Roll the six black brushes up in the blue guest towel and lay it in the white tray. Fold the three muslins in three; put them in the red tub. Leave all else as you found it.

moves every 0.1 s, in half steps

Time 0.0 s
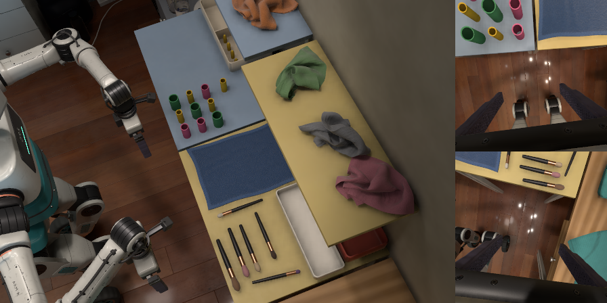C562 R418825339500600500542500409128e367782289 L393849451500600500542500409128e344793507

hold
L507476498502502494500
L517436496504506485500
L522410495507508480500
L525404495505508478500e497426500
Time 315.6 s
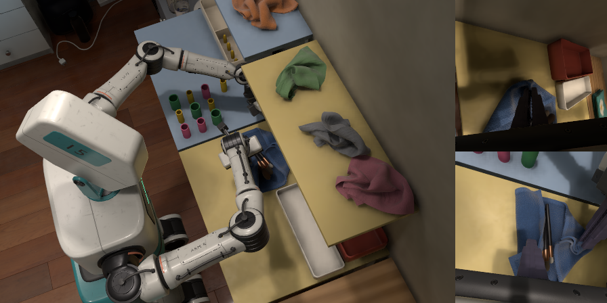C562 R481870437510595528590479537000e484783347 L510868454545570445526431433004e408800496

R514496486
R516496487501500498500
R515494489503500500500
R516494487504500501500
R515494489504498501500
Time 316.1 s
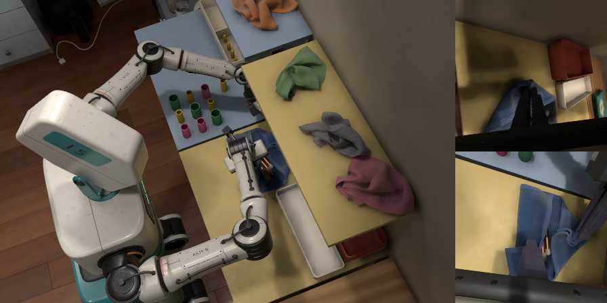C562 R485869434510595530590479537000e486783342 L510868454545570445526431433004e408800496

R516494490504498501500
R516494490504498501500e506494481
R516494490504500501500
R516494490504500501500
R516494490507498501500
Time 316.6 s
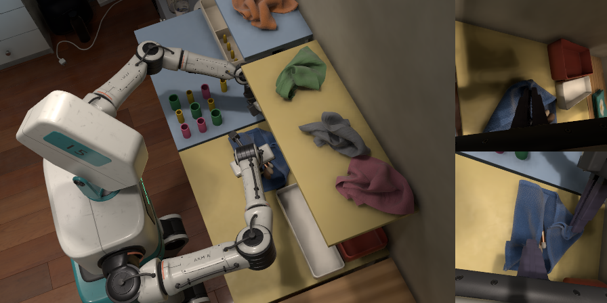C562 R489867431509594534590478537000e488782336 L510868454545570445526431433004e408800496

R515496492507498501500
R515496492506498502500
R515494492506498502500
R518494491507500501500
R516494493507500501500
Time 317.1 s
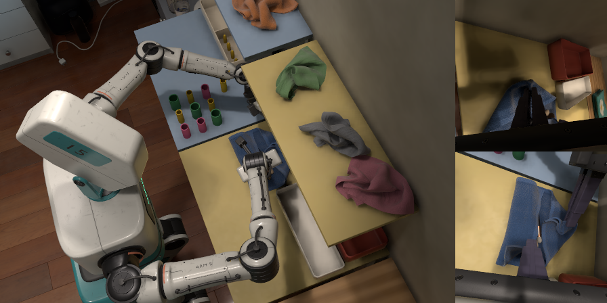C562 R494865429507591540590476537000e489783329 L510868454545570445526431433004e408800496

R515496492506498502500
R515496492506498502500
hold
hold
hold
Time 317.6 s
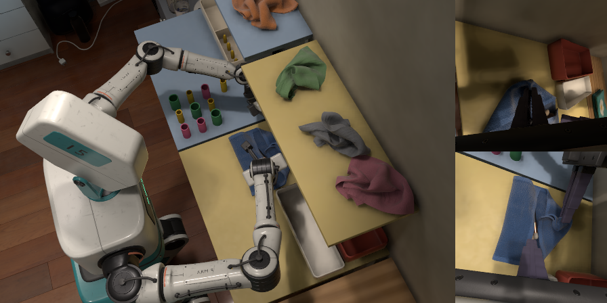C562 R496865427506590544590476537000e490785325 L510868454545570445526431433004e408800496

R500500500
R499498502502500501540
R494488513507498511500
R488478527512496520500
R487478531515496526500
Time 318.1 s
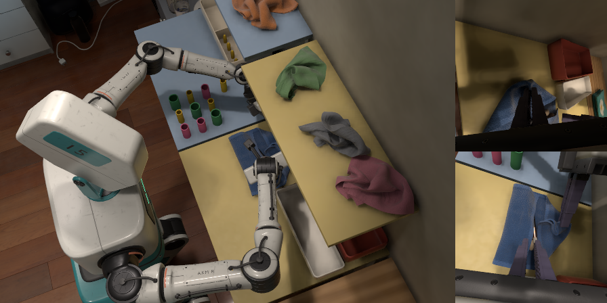C562 R496863429500588547591480537014e490787325 L510868454545570445526431433004e408800496

R485484530516496527500
R485490530515498526500
R487496531512498526500
R486508532509498529500
R486518532508500528500
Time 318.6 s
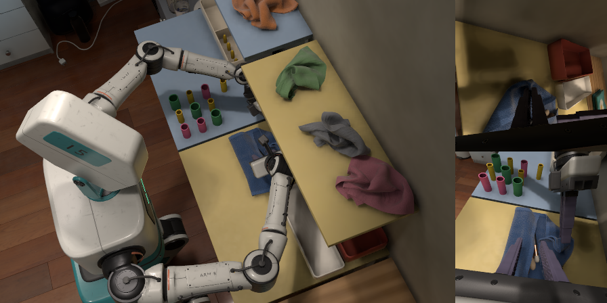C562 R491860439475578558592501539040e489798328 L510868454545570445526431433004e408800496

R485524530505502525500
R489526525503502521500e487532534
R494524516502500513500e489522522
R498518506500500506500e494512510
R500512500
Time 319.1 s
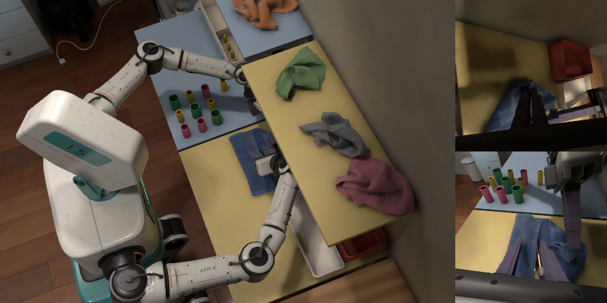C562 R489866444463571560591515538040e486806335 L510868454545570445526431433004e408800496

R502514501499500502500
R502514501499500502500
R499512502499500502500
R500512500
R499512502499500502500
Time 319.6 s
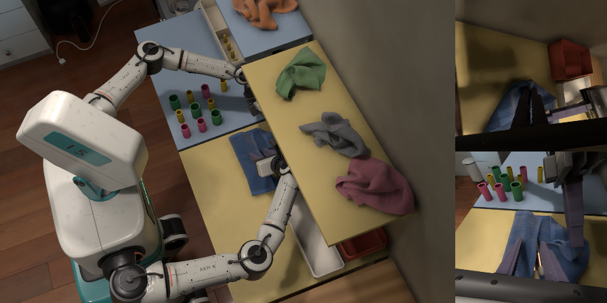C562 R489870444462571559591517538040e485808337 L510868454545570445526431433004e408800496

hold
R500502500
hold
hold
R500502500
R500504500500500500495
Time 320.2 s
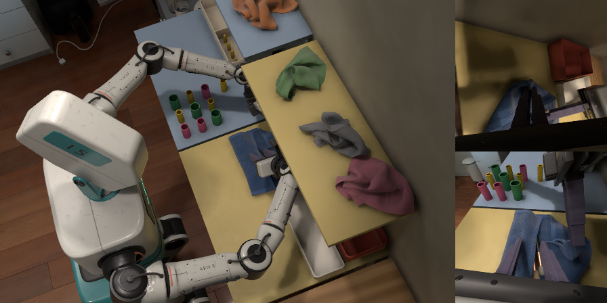C562 R489871444462571559591517538040e485809337 L510868454545570445526431433004e408800496

R498502499501500498500
R496498499502500494490
R497498497504500493490
R496498499504500493490
R494500498502500494497
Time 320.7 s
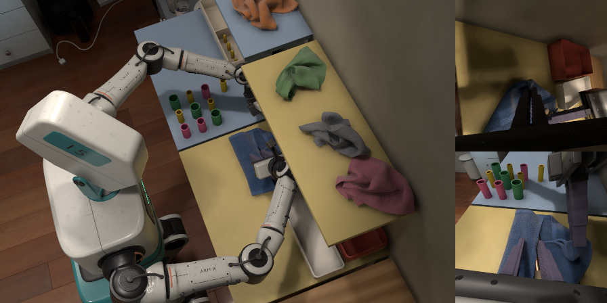C562 R488871444465571560591513538030e485809334 L510868454545570445526431433004e408800496

R494498498502500494492
R497498497504500493500
R497498497504500493497
R496498499502500494500
R494498498502500494496
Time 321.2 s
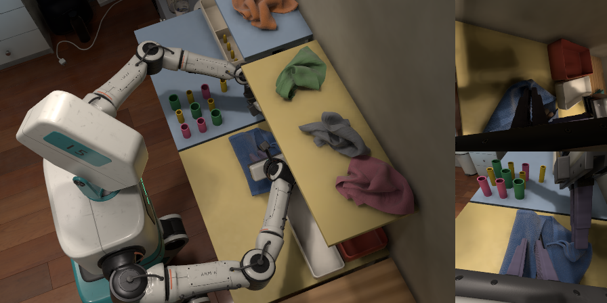C562 R487870443470572563592506539019e486808330 L510868454545570445526431433004e408800496

hold
R497500497501500498496
R496500499501500498500
R496500499501500498497
hold
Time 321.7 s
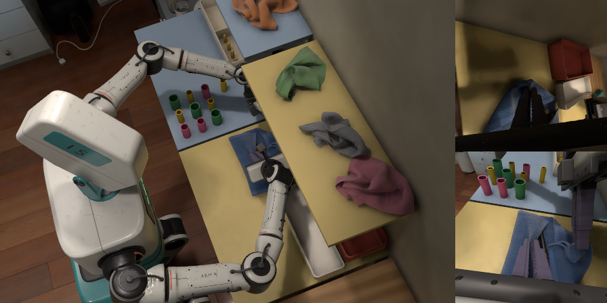C562 R486870443472572564592502538008e487807328 L510868454545570445526431433004e408800496

R498498499500500497497
R497498497
R497498497501500498500
hold
R498500499e503490500
